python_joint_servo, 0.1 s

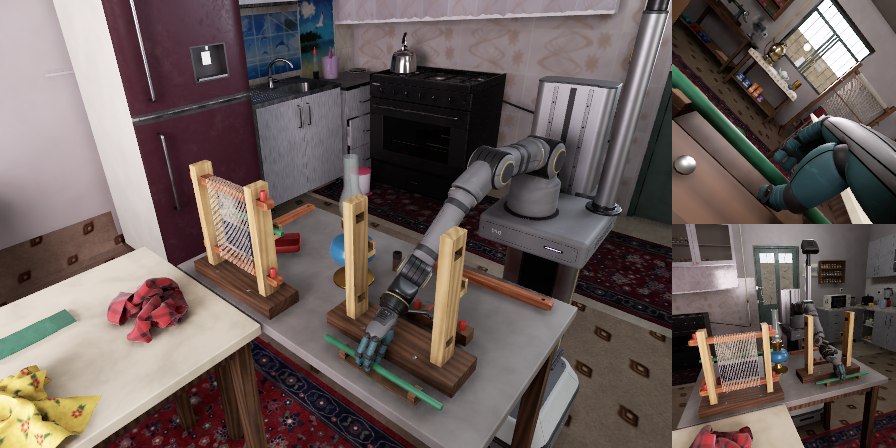R joints 5 73 -2 57 -34 -11 32, 744 -43 828, 37 0 -93, 93 0 37, 27, tips 13 19 104, 18 59 105, 3 59 105. Torso joints 570. Base. Camera 1288 391 1532, -64 -61 -47, -67 74 -4
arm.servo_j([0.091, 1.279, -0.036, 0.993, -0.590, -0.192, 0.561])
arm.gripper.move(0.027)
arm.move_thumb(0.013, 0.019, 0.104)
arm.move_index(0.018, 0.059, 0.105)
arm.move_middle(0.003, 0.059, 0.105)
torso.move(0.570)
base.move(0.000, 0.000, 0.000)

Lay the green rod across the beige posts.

arm.gripper.move(0.020)
arm.move_thumb(0.013, 0.024, 0.104)
arm.move_index(0.018, 0.054, 0.105)
arm.move_middle(0.003, 0.055, 0.105)
